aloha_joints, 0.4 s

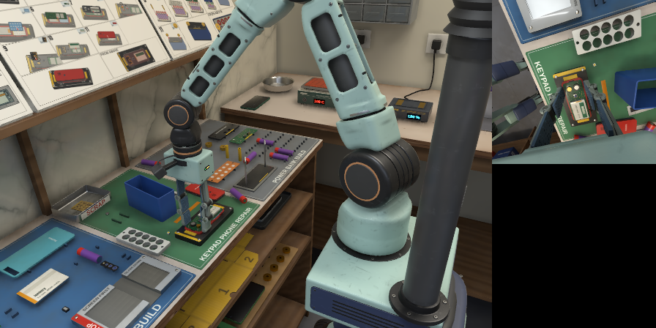R joints 19 23 28 121 -17 39 110, 433 34 40, 0 1 -100, 100 -1 0, 47. Torso joints 329. Base. Camera -89 671 623, 45 -76 -47, -87 -49 -4
[0.339, 0.410, 0.486, 2.110, -0.290, 0.683, 1.915, 0.34, 0.329, 0.000, 0.000, 0.000]

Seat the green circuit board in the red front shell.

[0.348, 0.398, 0.491, 2.108, -0.280, 0.695, 1.902, 0.34, 0.329, 0.000, 0.000, 0.000]
